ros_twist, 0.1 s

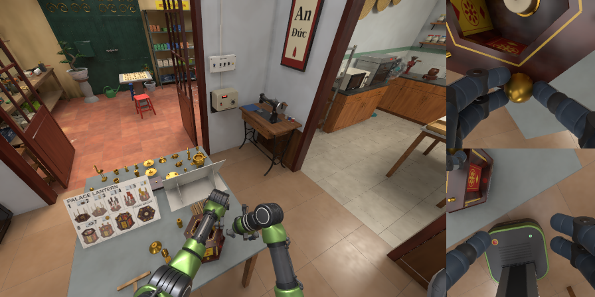R 463 -129 1096, 17 -2 -99, -9 -100 0, 53, tips 0 -36 145, 12 35 146, -12 34 146. L 589 -48 984, -20 5 -98, 95 -23 -21, 19, tips 0 19 145, 12 -18 146, -12 -17 147. Base. Head -6 38. Camera 121 -10 1841, 78 -9 -62, -11 -99 0

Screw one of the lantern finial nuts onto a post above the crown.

right_twist: {linear: {x: 0.000, y: 0.000, z: 0.000}, angular: {x: 0.00, y: 0.00, z: 0.00}}
right_gripper: {position: 0.053}
right_thumb: {thumb_x: 0.000, thumb_y: 0.000, thumb_z: 0.000}
right_index: {index_x: 0.000, index_y: 0.000, index_z: 0.000}
right_middle: {middle_x: 0.000, middle_y: 0.000, middle_z: 0.000}
left_twist: {linear: {x: 0.000, y: 0.006, z: 0.004}, angular: {x: 0.03, y: 0.09, z: 1.93}}
left_gripper: {position: 0.024}
left_thumb: {thumb_x: 0.000, thumb_y: 0.017, thumb_z: 0.001}
left_index: {index_x: 0.000, index_y: -0.016, index_z: -0.001}
left_middle: {middle_x: 0.000, middle_y: -0.016, middle_z: 0.001}
cmd_vel: {linear: {x: 0.000, y: 0.000}, angular: {z: 0.00}}
head: {pan: 0.00, tilt: 0.00}
